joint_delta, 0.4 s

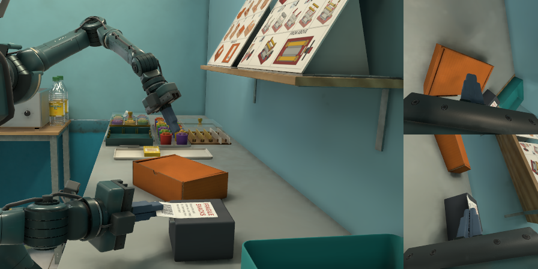R joints 19 59 -33 98 -40 22 -168, 545 -238 81, 69 71 -14, 16 3 99, 0. L joints 129 40 -134 105 99 -39 -68, 547 168 164, 47 -26 -85, 67 -52 53, 0. Torso joints 323. Base. Camera 634 -924 361, -1 98 -19, 100 2 4

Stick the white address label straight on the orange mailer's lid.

R485523516532481491538499 L502501499503498500502500 B500500500
